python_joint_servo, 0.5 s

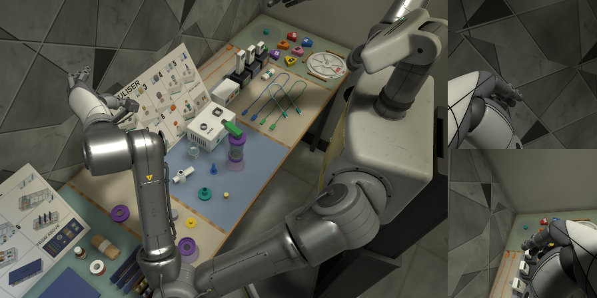R joints 57 128 -33 136 -95 82 -15, 413 -452 1305, 78 5 -63, -21 -92 -33, 104, tips 9 -10 133, 25 112 135, 7 113 135, -11 113 131. L joints 47 43 -4 120 66 -65 65, 657 147 1360, 14 -86 -50, -94 5 -35, 104, tips 9 10 133, 25 -112 135, 6 -113 135, -11 -113 131. Torso joints 802. Base. Camera 221 600 1915, 19 -56 -81, -94 -35 2
right.servo_j([0.989, 2.236, -0.582, 2.382, -1.659, 1.431, -0.264])
right.gripper.move(0.104)
right.move_thumb(0.009, -0.010, 0.133)
right.move_index(0.025, 0.112, 0.135)
right.move_middle(0.007, 0.113, 0.135)
right.move_ring(-0.011, 0.113, 0.131)
left.servo_j([0.813, 0.756, -0.077, 2.100, 1.157, -1.127, 1.129])
left.gripper.move(0.104)
left.move_thumb(0.009, 0.010, 0.133)
left.move_index(0.025, -0.112, 0.135)
left.move_middle(0.006, -0.113, 0.135)
left.move_ring(-0.011, -0.113, 0.131)
torso.move(0.802)
base.move(0.000, 0.000, 0.000)

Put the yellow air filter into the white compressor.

right.servo_j([1.002, 2.258, -0.589, 2.393, -1.648, 1.421, -0.266])
left.servo_j([0.810, 0.762, -0.069, 2.117, 1.157, -1.132, 1.139])
base.move(-0.058, 0.015, 0.000)
